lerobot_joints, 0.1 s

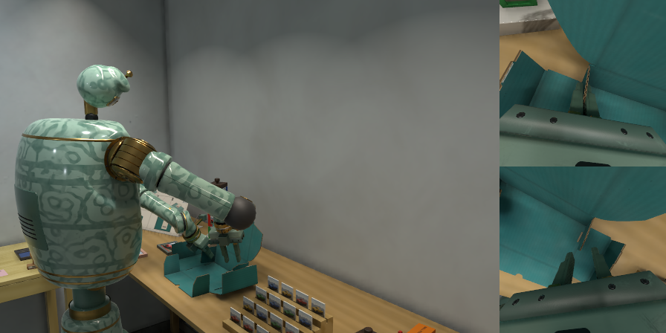R joints 57 41 -80 107 73 -93 64, 446 -179 867, 25 0 -97, 50 -85 13, 33. L joints 59 14 -98 79 37 -76 110, 521 42 801, 62 0 -79, -4 -100 -3, 2. Torso joints 389. Base. Camera -571 -1319 1459, 69 71 -17, 72 -70 -1
{"right_j1.pos": 57.1, "right_j2.pos": 41.4, "right_j3.pos": -80.5, "right_j4.pos": 107.5, "right_j5.pos": 72.5, "right_j6.pos": -92.7, "right_j7.pos": 64.1, "right_grip.pos": 30, "left_j1.pos": 58.9, "left_j2.pos": 13.9, "left_j3.pos": -98.4, "left_j4.pos": 79.3, "left_j5.pos": 36.7, "left_j6.pos": -75.5, "left_j7.pos": 110.0, "left_grip.pos": 2, "t1.pos": 388.5, "forward.pos": 0.0, "left.pos": 0.0, "turn_left.pos": 0.0}

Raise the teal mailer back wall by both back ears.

{"right_j1.pos": 59.6, "right_j2.pos": 41.3, "right_j3.pos": -81.7, "right_j4.pos": 105.2, "right_j5.pos": 78.2, "right_j6.pos": -91.9, "right_j7.pos": 42.4, "right_grip.pos": 30, "left_j1.pos": 57.8, "left_j2.pos": 14.1, "left_j3.pos": -99.0, "left_j4.pos": 79.8, "left_j5.pos": 32.3, "left_j6.pos": -75.6, "left_j7.pos": 112.3, "left_grip.pos": 0, "t1.pos": 388.4, "forward.pos": 0.0, "left.pos": 0.0, "turn_left.pos": 0.0}
